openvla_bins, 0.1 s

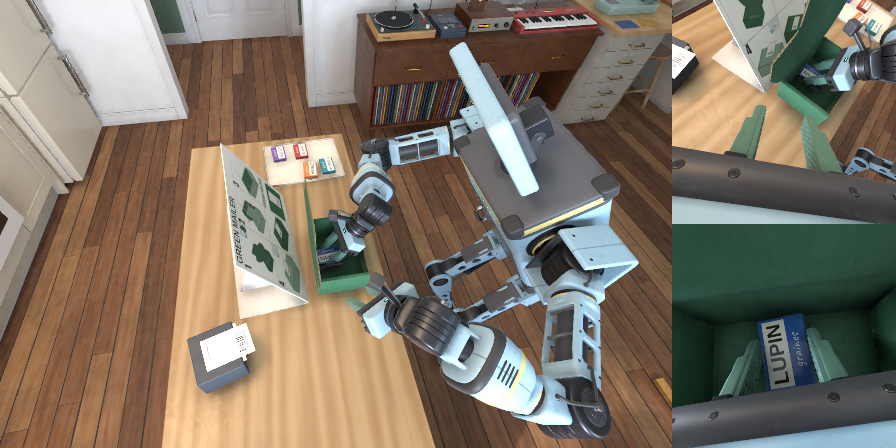R -23 89 1063, -61 62 50, -29 -76 58, 49. L 55 153 760, -47 -6 88, 78 -48 39, 40. Base. Camera 933, 1 -61 -79

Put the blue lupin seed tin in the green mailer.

128 128 128 128 128 128 146 128 128 128 128 128 128 92 128 128 128
